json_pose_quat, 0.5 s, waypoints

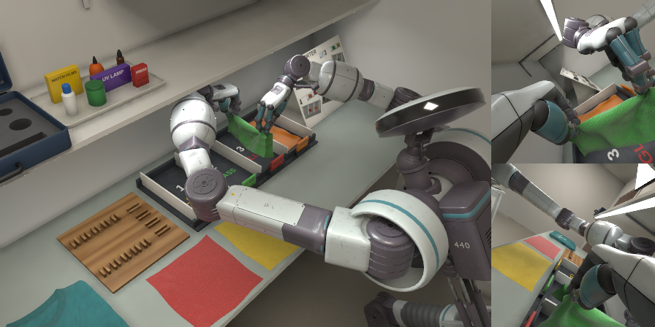R 725 -82 193, -2 34 -94, -4 94 34, 0, tips 14 51 152, 26 60 154, 5 64 156. L 897 -80 188, 5 -35 -94, -3 94 -35, 0, tips 22 -51 153, 31 -66 155, 6 -61 154. Base. Camera -142 965 1131, 53 -57 -63, -72 -69 2
{"right": {"position": [0.725, -0.082, 0.193], "rotation": [0.005, 0.019, -0.984, -0.175], "gripper": 0.000, "thumb": [0.014, 0.051, 0.152], "index": [0.026, 0.060, 0.154], "middle": [0.005, 0.064, 0.156]}, "left": {"position": [0.897, -0.080, 0.188], "rotation": [0.021, -0.021, 0.984, -0.176], "gripper": 0.000, "thumb": [0.022, -0.051, 0.153], "index": [0.031, -0.066, 0.155], "middle": [0.006, -0.061, 0.154]}, "base": [0.000, 0.000, 0.000]}

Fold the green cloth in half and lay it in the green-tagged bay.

{"right": {"position": [0.765, -0.077, 0.167], "rotation": [0.005, 0.017, -0.986, -0.167], "thumb": [0.024, 0.075, 0.142], "index": [0.028, 0.043, 0.147], "middle": [0.006, 0.054, 0.149]}, "left": {"position": [0.938, -0.075, 0.166], "rotation": [0.028, -0.022, 0.992, -0.121], "thumb": [0.024, -0.075, 0.143], "index": [0.029, -0.049, 0.148], "middle": [0.006, -0.055, 0.150]}}
